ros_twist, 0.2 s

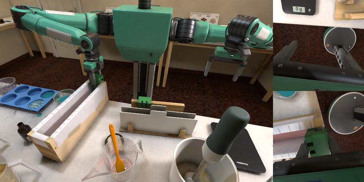R 389 -186 151, 1 -1 -100, -99 11 -1, 45. L 349 417 252, 0 0 -100, -10 -99 0, 110. Base. Camera 971 159 582, -77 -16 -61, -22 98 2

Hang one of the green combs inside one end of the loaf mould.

right_twist: {linear: {x: 0.005, y: -0.003, z: -0.049}, angular: {x: 0.00, y: 0.00, z: 0.00}}
right_gripper: {position: 0.034}
left_twist: {linear: {x: 0.000, y: 0.000, z: 0.000}, angular: {x: 0.00, y: 0.00, z: 0.00}}
left_gripper: {position: 0.110}
cmd_vel: {linear: {x: 0.000, y: 0.000}, angular: {z: 0.00}}
